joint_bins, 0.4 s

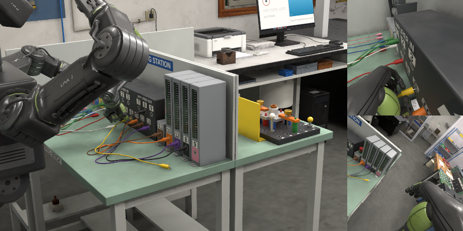R joints 142 49 -77 120 111 -105 75, 302 -166 440, 0 0 -100, 100 0 0, 96, tips 15 -12 123, 21 106 124, 4 106 125, -13 107 122, -28 104 102. L joints 93 50 -121 75 -127 59 -33, 620 455 33, 50 -11 -86, -1 -99 12, 6, tips 16 -33 106, 17 -64 109, 6 -44 65, -10 -42 57, -22 -41 52. Torso joints 380. Base. Camera -258 -1347 710, 50 81 -31, 85 -53 -3

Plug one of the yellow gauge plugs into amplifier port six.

128 128 128 128 128 128 128 255 128 128 128 128 128 128 128 128 128 128 128 128 128 128 128 127 127 128 127 128 128 128 5 129 128 128 129 134 127 128 128 135 128 130 135 129 129 134 128 128 128 128
